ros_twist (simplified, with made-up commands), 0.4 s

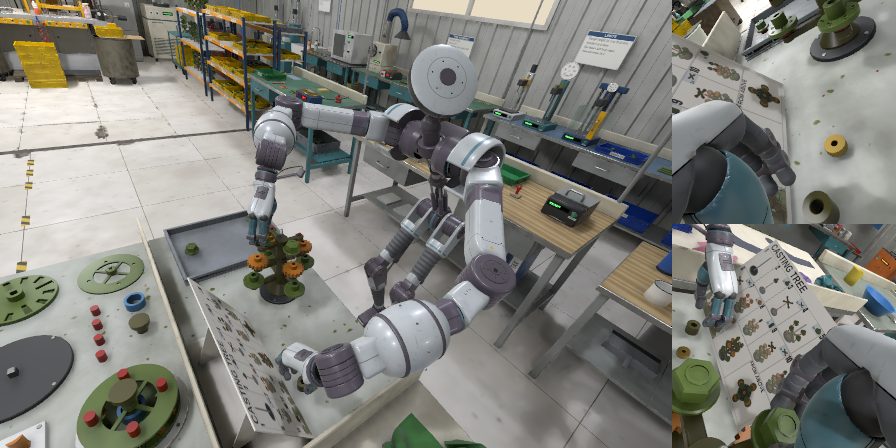R 815 1 1031, 5 1 -100, 71 71 4, 28, tips 21 34 152, 34 84 154, 8 82 153. L 879 365 828, 0 -1 -100, -26 97 -1, 42, tips 21 -27 153, 33 -89 154, 9 -89 154. Base. Camera 1133 719 1643, -53 -63 -57, -81 57 12

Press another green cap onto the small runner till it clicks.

right_twist: {linear: {x: -0.001, y: -0.001, z: 0.005}, angular: {x: 0.00, y: 0.00, z: 0.00}}
right_gripper: {position: 0.031}
right_thumb: {thumb_x: -0.005, thumb_y: -0.056, thumb_z: 0.018}
right_index: {index_x: 0.004, index_y: 0.030, index_z: 0.008}
right_middle: {middle_x: 0.000, middle_y: 0.022, middle_z: 0.007}
left_twist: {linear: {x: 0.000, y: 0.000, z: 0.000}, angular: {x: 0.00, y: 0.00, z: 0.00}}
left_gripper: {position: 0.042}
left_thumb: {thumb_x: 0.000, thumb_y: 0.000, thumb_z: 0.000}
left_index: {index_x: 0.000, index_y: 0.000, index_z: 0.000}
left_middle: {middle_x: 0.000, middle_y: 0.000, middle_z: 0.000}
cmd_vel: {linear: {x: 0.000, y: 0.000}, angular: {z: 0.000}}
